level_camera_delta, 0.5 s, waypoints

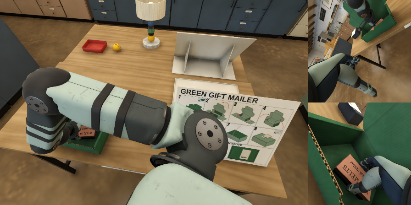R -340 634 304, 0 100 1, -8 -1 100, 58, tips 12 4 104, 17 74 106, 3 75 105, -11 75 103. L -404 503 -59, -10 99 3, 42 7 -90, 81, tips 13 11 103, 18 -89 104, 3 -89 105, -10 -90 102. Base. Head -61 53. Camera 665, 0 80 60, 100 0 0

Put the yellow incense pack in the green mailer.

R500500500500500500515t501492500i500507500m500507500r500508500 L500500500t500500500i500500500m500500500r500500500 B500500500
